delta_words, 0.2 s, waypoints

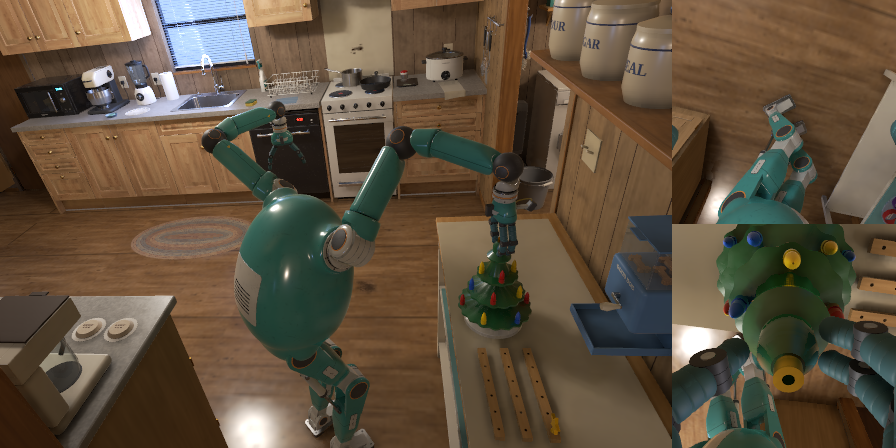R 368 719 968, 0 100 0, 7 0 -100, 42, tips 0 -30 145, 12 29 146, -12 29 147. L -302 731 1722, 0 100 0, 99 0 11, 126, tips 0 75 145, 12 -74 147, -12 -74 147. Base. Camera 1000, -6 53 85, 99 12 0

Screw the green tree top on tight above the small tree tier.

R right 0 ccw 1 open 1t500499500i500500500m500501500 L right 0 B500500500
